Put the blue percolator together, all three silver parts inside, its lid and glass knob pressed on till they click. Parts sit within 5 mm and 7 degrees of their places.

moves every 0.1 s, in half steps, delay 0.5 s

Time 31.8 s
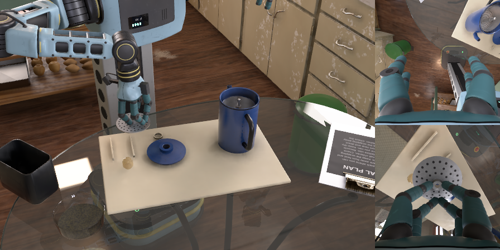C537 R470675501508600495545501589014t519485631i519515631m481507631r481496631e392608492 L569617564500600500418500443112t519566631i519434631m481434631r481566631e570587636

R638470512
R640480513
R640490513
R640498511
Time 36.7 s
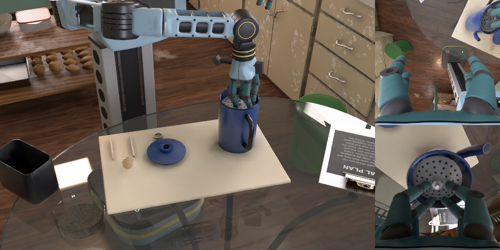C537 R541667506509600495545500590031t519477631i519525632m481519631r481483632e459607505 L569617564500600500418500443112t519566631i519434631m481434631r481566631e570587636

R355500473504500508500
R354520475e375498457
R356538475504502508500e378506466
R366560477504500508500
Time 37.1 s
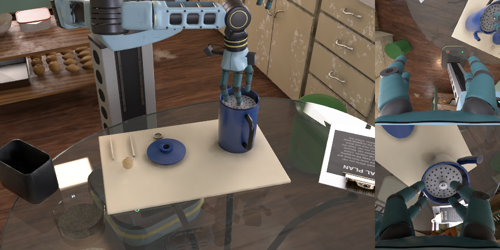C537 R530659505508600496545500590046t519469631i519531632m481531631r481469631e449601499 L569617564500600500418500443112t519566631i519434631m481434631r481566631e570587636

R376580478506500508500
R394600482506500508500
R415618487504500508500
R439622492
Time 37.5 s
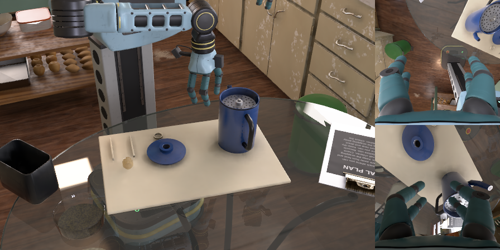C537 R510660500506600497545500589046t519469631i519531632m481531631r481469631e433600493 L569617564500600500418500443112t519566631i519434631m481434631r481566631e570587636

R461616497502500505500
R479588499
R489552500
hold
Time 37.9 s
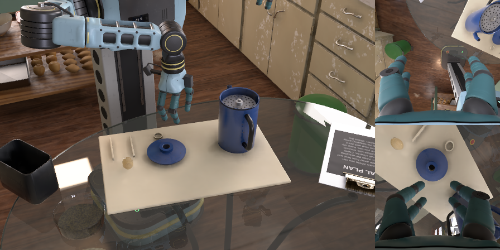C537 R491673497503600499545500589046t519469631i519531632m481531631r481469631e416604489 L569616564500600500418500443112t519566631i519434631m481434631r481566631e570587636

hold
hold
hold
hold
